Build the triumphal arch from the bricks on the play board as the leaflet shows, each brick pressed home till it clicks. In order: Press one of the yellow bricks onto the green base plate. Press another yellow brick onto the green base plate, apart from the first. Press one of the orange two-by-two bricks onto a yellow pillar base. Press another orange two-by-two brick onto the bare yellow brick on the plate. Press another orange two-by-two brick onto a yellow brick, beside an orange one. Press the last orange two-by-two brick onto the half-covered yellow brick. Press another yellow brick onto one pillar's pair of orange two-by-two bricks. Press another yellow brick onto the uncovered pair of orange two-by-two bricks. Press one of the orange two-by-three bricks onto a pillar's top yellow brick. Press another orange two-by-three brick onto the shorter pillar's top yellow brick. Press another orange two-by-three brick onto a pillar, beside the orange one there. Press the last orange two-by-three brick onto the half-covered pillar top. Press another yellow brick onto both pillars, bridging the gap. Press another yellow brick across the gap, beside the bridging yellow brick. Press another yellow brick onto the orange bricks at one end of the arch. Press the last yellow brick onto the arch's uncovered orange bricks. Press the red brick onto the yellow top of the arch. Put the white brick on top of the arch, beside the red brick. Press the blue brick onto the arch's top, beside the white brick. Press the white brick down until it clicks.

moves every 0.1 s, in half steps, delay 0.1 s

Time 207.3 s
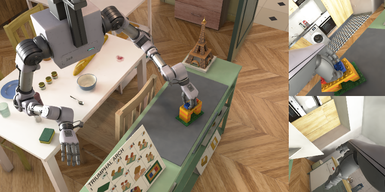C547 R411814451496571430547439436096t515488623i526605624m505606625r484606622l460602603e332814543 L555859572499600499433500574025t515475624i522435625m505435625r488458556l472460550e488799653

L492526508503498503500
L491532508
L491532510502498504500
hold
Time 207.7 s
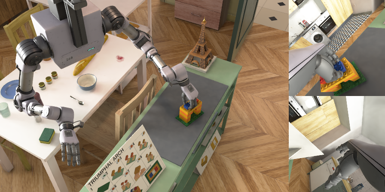C547 R411814451496571430547439436096t515488623i526605624m505606625r484606622l460602603e332814543 L555860572499600499433500574025t515476624i522436625m505436624r488458556l472460550e487800653

hold
L495516504501500502500t503467488i499516495m500516494
L498502501500500500500t501488497i500506498m500506498
L500500500t500501500i500499500m500501500
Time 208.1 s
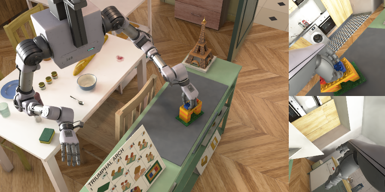C547 R411814451496571430547439436096t515488623i526605624m505606625r484606622l460602603e332814543 L555859572498600499433500574025t515476624i522436625m505436625r488458556l472460550e488799653

L500500500m500499500
L500494500i500499500
L498488501t500499500i500499500m500499500
L500476500t500501499i500497500m500498499
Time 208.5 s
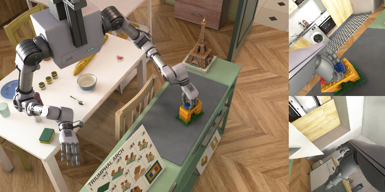C547 R411814451496571430547439436096t515488623i526605624m505606625r484606622l460602603e332814542 L555859572498600499432500574030t515479624i522434625m505434625r488458556l472460550e488799653

L502466499t500505499i501493500m500493499r500501503l500501503
L511456495t500507500i501490500m500489500r500502506l500501504
L522448486t500508501i501489501m500488501r500503507l500501504
L542442475501500497500t500508501i501489501m500489501r500501506l500501505
